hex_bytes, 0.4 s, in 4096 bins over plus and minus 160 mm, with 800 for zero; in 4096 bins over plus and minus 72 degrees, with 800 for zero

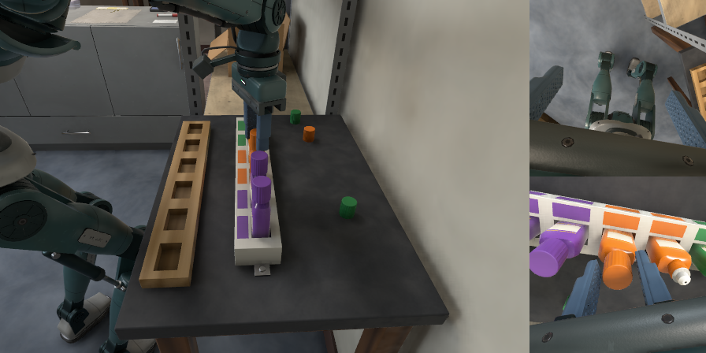R -7 295 503, 0 100 0, -44 0 90, 38. L -421 -19 1006, 0 100 0, 83 0 -56, 110. Base. Camera 420, 2 60 80, 100 -3 0

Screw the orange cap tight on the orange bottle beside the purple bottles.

7F77F87FE80180636CA8A800800800800800800000800800800
